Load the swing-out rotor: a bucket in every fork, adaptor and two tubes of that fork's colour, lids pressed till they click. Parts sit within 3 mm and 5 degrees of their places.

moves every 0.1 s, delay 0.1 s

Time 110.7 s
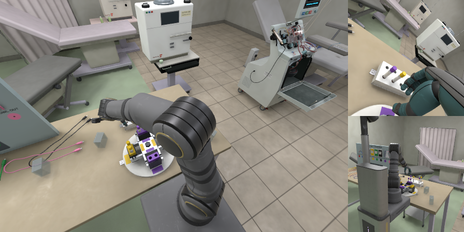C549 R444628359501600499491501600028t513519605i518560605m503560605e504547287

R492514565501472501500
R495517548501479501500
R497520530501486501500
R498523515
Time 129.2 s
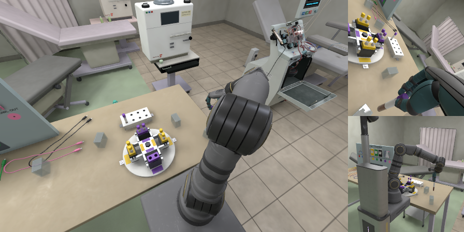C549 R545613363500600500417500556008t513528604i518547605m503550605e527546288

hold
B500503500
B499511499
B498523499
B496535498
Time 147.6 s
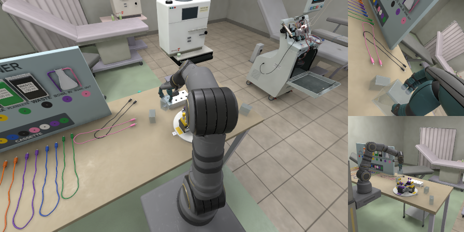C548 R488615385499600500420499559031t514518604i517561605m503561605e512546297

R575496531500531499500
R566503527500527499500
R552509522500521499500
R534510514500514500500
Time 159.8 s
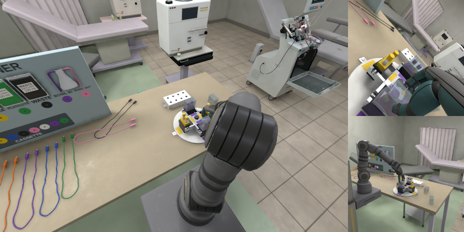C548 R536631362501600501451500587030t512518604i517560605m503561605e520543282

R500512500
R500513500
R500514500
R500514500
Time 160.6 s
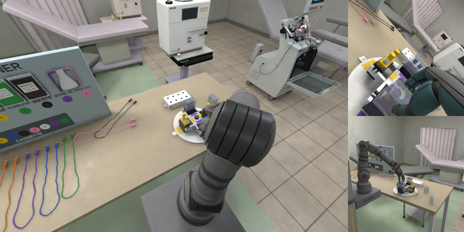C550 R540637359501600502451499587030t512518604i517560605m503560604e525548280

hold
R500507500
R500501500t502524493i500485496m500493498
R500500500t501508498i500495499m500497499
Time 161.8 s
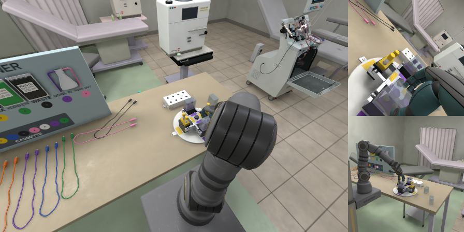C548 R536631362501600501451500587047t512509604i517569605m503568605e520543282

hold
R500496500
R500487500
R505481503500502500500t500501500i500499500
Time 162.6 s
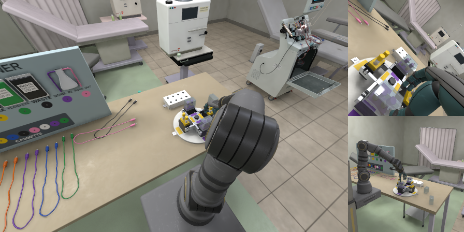C548 R541624365501600501457500590050t512508604i518570605m503571605e520542281

R562511539500528500500
R565516541500530500500
R566519541500531500500
R566521540500531500500e511525554
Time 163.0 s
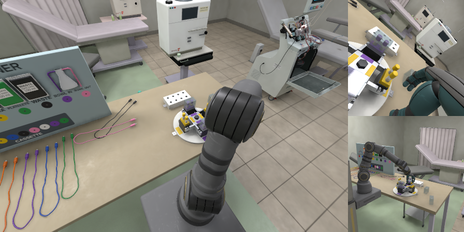C548 R560627377500600500486500599049t512508604i518570605m503571605e523545295

R566523539501531500500
R567524538501532499500
R567524538501533499500
R567523537501533499500
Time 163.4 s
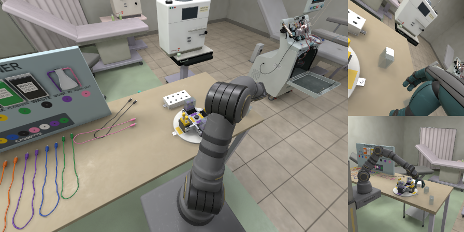C548 R585634391500600499525501597049t512508604i518570605m503571605e528557316

R565522536501533500500
R557518531501530499500
R546513524501524499500
R530508517501516499500
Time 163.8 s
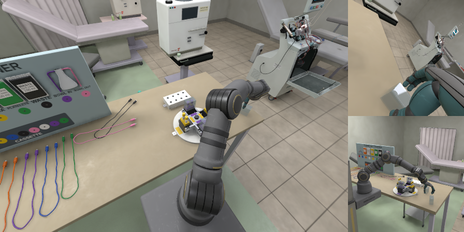C548 R602640400499600500553501585049t512508604i518570605m503571605e532569327

R516505509
R507503504500504500500
hold
hold
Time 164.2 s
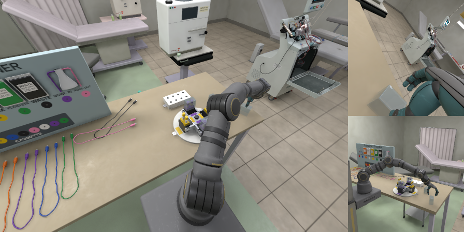C548 R608641403500600500562500579049t512508604i518570605m503571605e535578331

hold
R499509500500500499500
R498516500501501499500
R498522500
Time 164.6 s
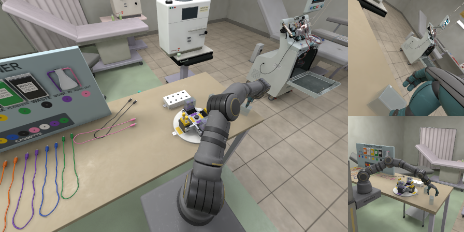C548 R608643403500600500562500579049t512508604i518570605m503571605e535578332

R499522499t500503500i500497500m500498500
R499517500t500509500i500491500m500492500
R500512500t500512500i500488500m500488500
R500506500t500512500i500489500m500489500
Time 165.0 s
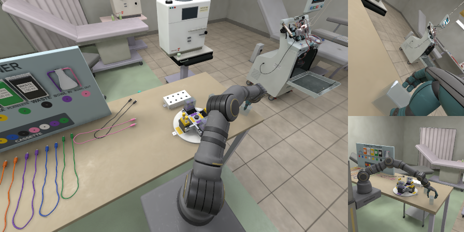C548 R607648403500600501563499578040t512513604i518565605m503566605e536579332

Rt501501500i500499500m500501500
Rt501506499i500497499m500501500
Rt501513497i500493498m500499499
Rt501515497i499491498m500497499
Rt501516497i499488498m500494499
R498496500
R495488499
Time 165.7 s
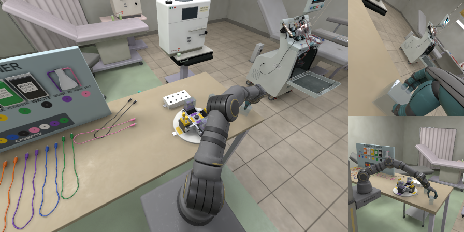C548 R608649403500600501563499578032t512518604i517561605m503563605e536580332

R484477497500503500500
R468469493500506500500e462473494
R451463489500509500500e445467491
R439459486499511500500e435466485
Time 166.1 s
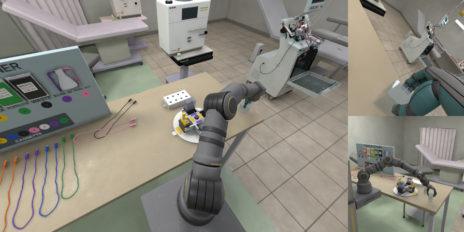C548 R601642402500600501565499576031t512518604i517561605m503562605e526572331

R433457484499513500500e431469479
R430457484499514500500e431475474
R429457483499514501500e433482471
R428458483499514501500e435489469
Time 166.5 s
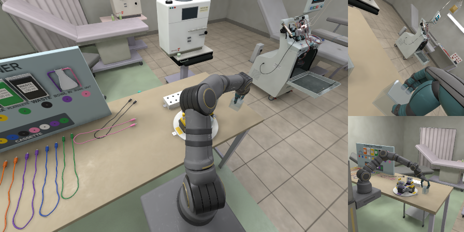C548 R583630398501600500574499568031t512518604i517561605m503562605e510565326

R428462483500514501500e438496468
R427469483499514500500e441503468
R433479485500513500500e449508472
R445492488499511500500e460511478
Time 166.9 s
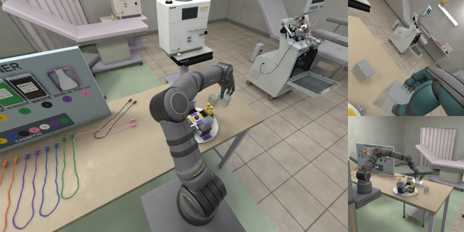C548 R561617392500600501583500556031t512518604i517561605m503562605e490563316

R463500491e473510486
R480504495499504500500
R492503498
hold
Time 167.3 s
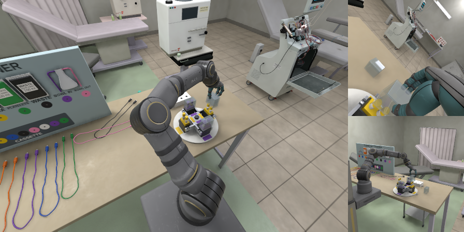C548 R546615389500600500588500548031t512518604i517561605m503562605e479565310

hold
hold
R500513501501501501500t501519495i500487497m501495499
R500524501t502527491i500481494m501492497
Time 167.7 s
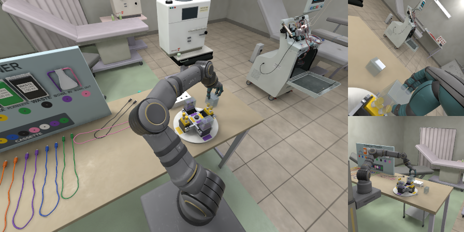C548 R546615389500600500588500547031t512518604i517561605m503562605e479566310

R501532501501501501500t502528490i500480494m501491497
R500532501t503530490i499479493m500489497
R501523500
hold
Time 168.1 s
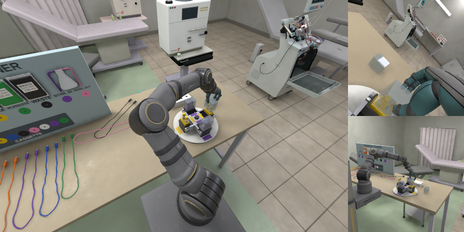C548 R546625389499600501589500546030t511518604i518560605m503562605e478568312

hold
hold
hold
R500504501500502500500
R500507501500503500500
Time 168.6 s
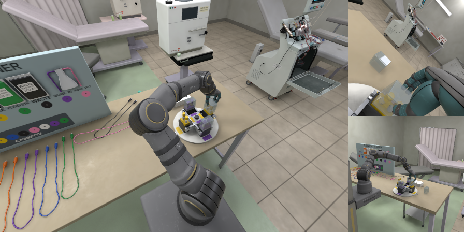C548 R546626389499600501589500546030t511518604i517560605m503561605e478568312

R499511501
R499512500
R500513500
R500512500t505530489
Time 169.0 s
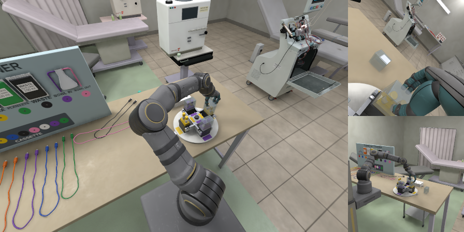C548 R546629389499600501590500544030t511518604i517560605m503561605e477570313

R500511500
R500510500
R500512500
R500514500
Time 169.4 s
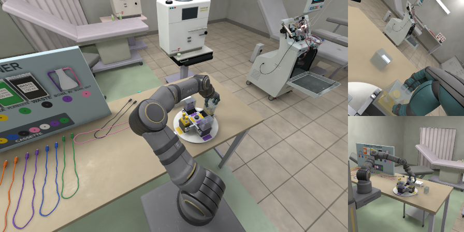C550 R549636386500600501590500544030t512518604i517560605m503561605e481576309

R500514500
R500514500
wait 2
R500507500
R500502500t503524493i500485496m500493498
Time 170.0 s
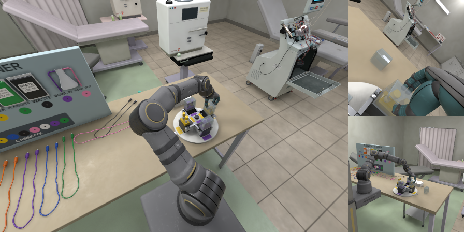C550 R549637386500600502590500544030t512517604i517559605m503560604e481576310

R500500500t501508499i500495499m500498500
R500500500t500499500i500501500m500501500
Rt500499500m500501500
Rt500498500i500501500m500502500
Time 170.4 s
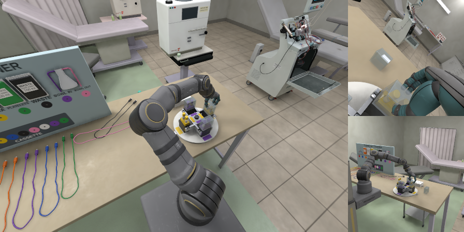C548 R546631389499600501590500544032t512516604i518560605m503561605e477570313

Rt500498500i500502500m500502500
Rt500494500i500506500m500506500
Rt501493500i500510500m500508500
Ri500507500m500506500
Rt501497500
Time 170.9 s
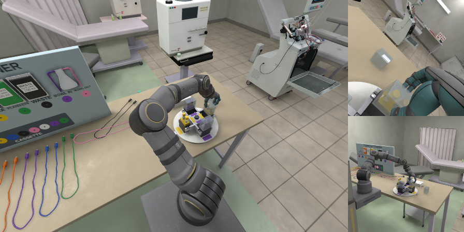C548 R546631389499600501590500544047t512509604i518568605m503569605e477570313

Rt500501500i500499500m501500500
R500495500t500501500i500500501m501500500
R500485501
R503478506
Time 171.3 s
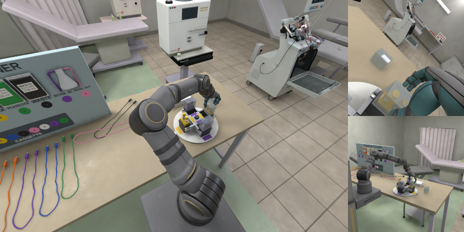C548 R546630389499600501590500544049t513509604i518570605m504570605e477570313

R506478515
R513486530
R521496547500499499500i500500499
R526508560500498499500
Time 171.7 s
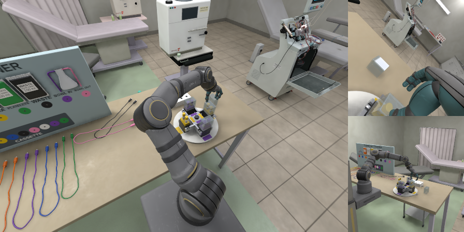C548 R548623395499600501590500544049t513509604i518570606m504570605e480569315

R529519566
R528530564500498500500
R526540559500498500500
R521543545
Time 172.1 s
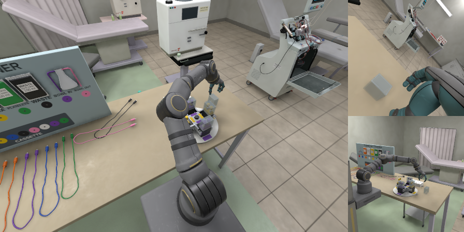C548 R558630417500600500589500546049t513509604i518570605m504570605e498582334

R514540530
R507530516501499501500
R503518508
hold
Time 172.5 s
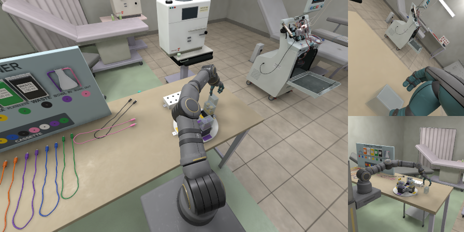C548 R561640425500600500589500546049t513509604i518570605m504570605e506590339

hold
hold
R499502500
R499508500
R498516500500501499500
